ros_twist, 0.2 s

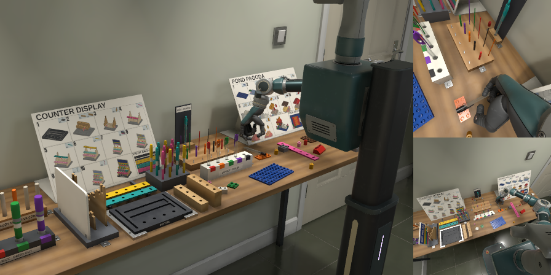R 553 -184 59, -49 -2 -87, 72 56 -42, 10, tips 18 29 107, 17 65 108, 7 43 74, -10 40 66, -22 39 60. Base. Camera -709 1152 785, 71 -60 -37, -64 -77 4

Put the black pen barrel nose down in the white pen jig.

twist: {linear: {x: 0.006, y: 0.003, z: -0.025}, angular: {x: 0.34, y: -0.67, z: 1.00}}
gripper: {position: 0.010}
thumb: {thumb_x: 0.000, thumb_y: 0.000, thumb_z: 0.000}
index: {index_x: 0.000, index_y: 0.000, index_z: 0.000}
middle: {middle_x: 0.000, middle_y: 0.000, middle_z: 0.000}
ring: {ring_x: 0.000, ring_y: 0.000, ring_z: 0.000}
little: {little_x: 0.000, little_y: 0.000, little_z: 0.000}
cmd_vel: {linear: {x: 0.000, y: 0.000}, angular: {z: 0.00}}
